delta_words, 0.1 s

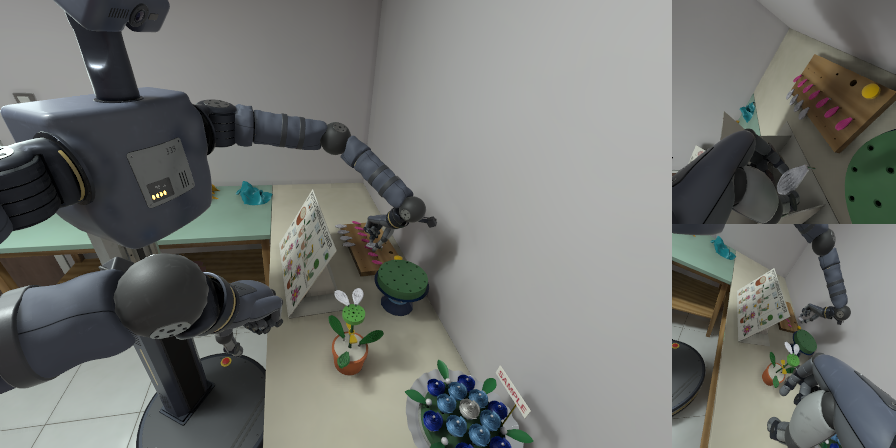R -119 398 297, 0 100 0, 38 0 92, 17, tips 15 24 124, 16 69 125, 6 43 74, -10 40 66, -21 39 60. L 153 587 813, -35 93 -8, 23 0 -97, 12, tips 15 -27 124, 15 -65 125, 7 -44 70, -10 -41 62, -21 -40 56. Base. Camera 802, 2 53 85, 100 -5 0

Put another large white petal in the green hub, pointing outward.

R right 0 open 1t500500500i500500500m500501499r500500500l500500500 L left 6 up 37 near 37 tipnear 1 ccw 4 tipleft 8 close 12t500498499i500502499m500500500r500500500l500500500 B500500500
